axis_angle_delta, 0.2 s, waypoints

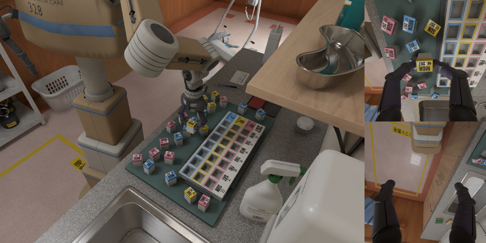R 283 -12 1274, 0 0 -100, 0 100 0, 126, tips 0 -74 146, 0 74 147. L 85 482 1021, 0 -1 -100, 20 98 -1, 27, tips 0 21 146, 0 -23 146. Base. Camera 671 660 1640, -67 -25 -70, -35 94 1

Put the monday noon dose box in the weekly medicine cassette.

right position: 0.0 -0.1 0.0; rotation: -0.59 0.81 -0.01 0.1
left position: -3.9 5.0 0.0; rotation: 0.02 0.01 1.00 28.0; gripper: 1.2; thumb: 0.0 -0.9 -0.3; index: 0.0 1.2 -0.4
base: 0.0 0.0 0.0
